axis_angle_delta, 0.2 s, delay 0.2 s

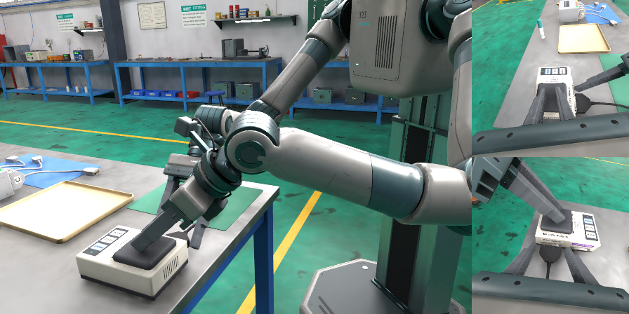R 723 213 33, 47 52 -71, 74 -67 0, 74. L 779 271 82, 61 -40 -68, -55 -83 0, 25. Camera 783 807 402, -28 -90 -34, -95 32 -4

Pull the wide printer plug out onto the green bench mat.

right position: 0.1 -0.1 -0.1; rotation: -0.04 -0.02 -1.00 0.1; gripper: 4.2
left position: -0.2 0.0 -2.1; rotation: 0.49 0.87 -0.02 2.3
